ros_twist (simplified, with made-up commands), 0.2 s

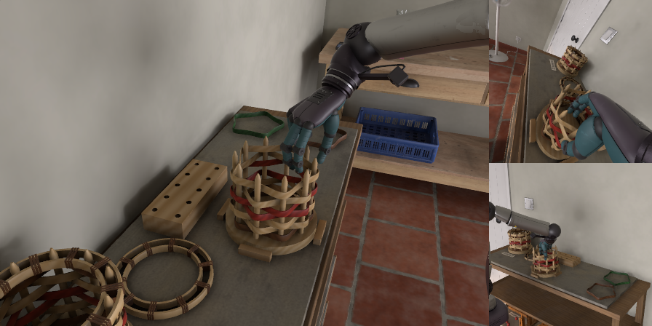R 500 10 151, 0 15 -99, 56 82 12, 51, tips 8 14 124, 22 80 125, 4 80 125, -10 42 56, -22 42 51. Base. Camera 390 637 525, 31 -80 -52, -93 -36 1

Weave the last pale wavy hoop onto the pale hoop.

twist: {linear: {x: 0.005, y: -0.003, z: 0.126}, angular: {x: 0.00, y: 0.01, z: -0.09}}
gripper: {position: 0.042}
thumb: {thumb_x: 0.017, thumb_y: 0.012, thumb_z: 0.002}
index: {index_x: 0.005, index_y: -0.011, index_z: 0.000}
middle: {middle_x: 0.005, middle_y: -0.010, middle_z: 0.000}
ring: {ring_x: 0.000, ring_y: -0.005, ring_z: 0.025}
little: {little_x: 0.002, little_y: -0.008, little_z: 0.023}
cmd_vel: {linear: {x: 0.000, y: 0.000}, angular: {z: 0.00}}
